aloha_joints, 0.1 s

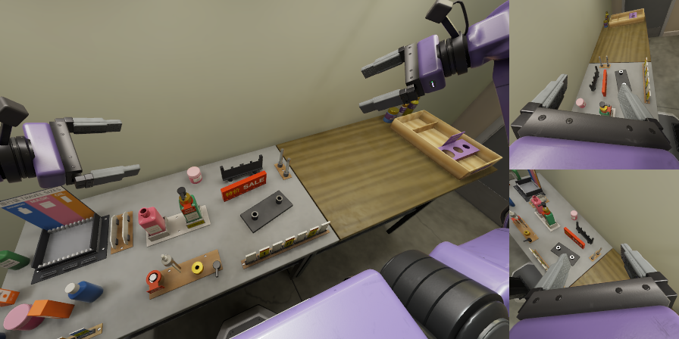R joints 145 102 78 109 83 105 -78, 428 -425 1327, 61 47 -64, 77 -56 32, 94. L joints 127 70 70 120 126 44 -73, 487 107 1279, 33 -84 -44, -90 -14 -41, 94. Torso joints 842. Base. Camera 124 -28 1554, 60 -24 -77, -37 -93 0
[2.212, 1.226, 1.214, 2.091, 2.208, 0.768, -1.266, 1.00, 2.531, 1.778, 1.368, 1.897, 1.442, 1.832, -1.353, 1.00, 0.842, 0.000, 0.000, 0.000]

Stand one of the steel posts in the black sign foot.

[2.210, 1.223, 1.214, 2.086, 2.210, 0.768, -1.269, 1.00, 2.514, 1.795, 1.322, 1.941, 1.432, 1.743, -1.248, 0.57, 0.842, 0.000, 0.000, 0.000]
